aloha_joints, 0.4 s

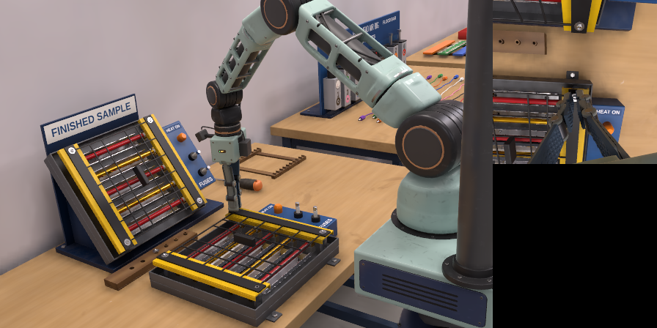R joints 6 50 -11 84 11 47 -40, 591 -127 91, 1 0 -100, 33 -94 0, 8. Torso joints 453. Base. Camera -316 909 714, 60 -72 -36, -79 -61 -8
[0.102, 0.875, -0.185, 1.459, 0.198, 0.822, -0.695, 0.06, 0.453, 0.000, 0.000, 0.000]

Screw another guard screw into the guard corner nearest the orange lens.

[-0.029, 0.916, -0.389, 1.453, 0.415, 0.858, 0.045, 0.00, 0.453, 0.000, 0.000, 0.000]
